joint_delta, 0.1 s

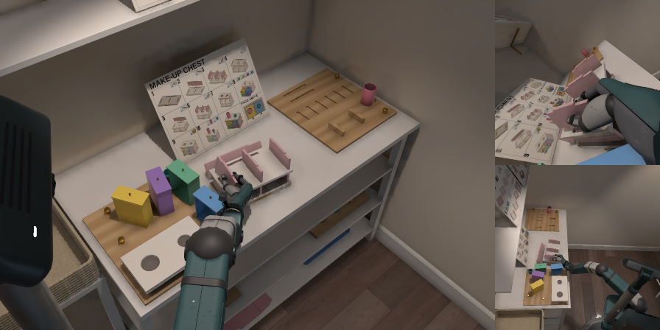R joints -63 74 71 -45 95, 395 727 893, -17 98 -10, 97 15 -19, 3, tips 16 37 124, 21 55 125, 4 54 125. Torso joints 653. Base. Camera 87 -204 1980, 25 64 -73, 93 -37 0

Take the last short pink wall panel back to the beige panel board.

R500510494499500497t499514495i499492497m500495497 B500500500
